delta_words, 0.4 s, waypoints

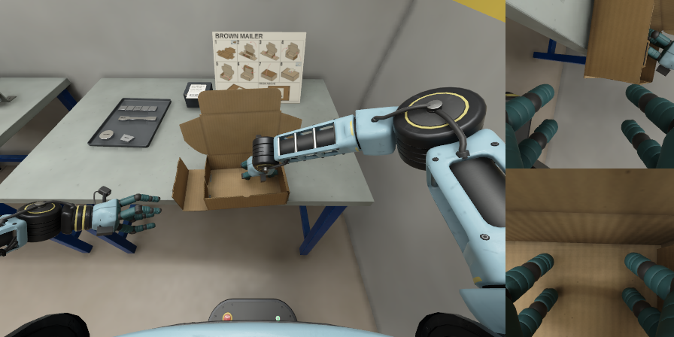R 21 557 421, -5 90 43, 99 0 12, 62, tips 19 -39 131, 19 39 131, -19 39 131, -19 -39 131. L -285 521 245, 80 51 32, 48 -86 18, 62, tips 19 39 131, 19 -39 131, -19 -39 131, -19 39 131. Base. Head 0 52. Camera 1433, 0 79 61, 100 0 0

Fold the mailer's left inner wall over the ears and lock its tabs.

R right 1 down 8 near 1 tipaway 0t500500500i500499500m500497501r500500500 L right 18 down 42 near 6 tipaway 5 ccw 11 tipright 12 open 1t499501500i500500500m500499500r500501500 B500500500
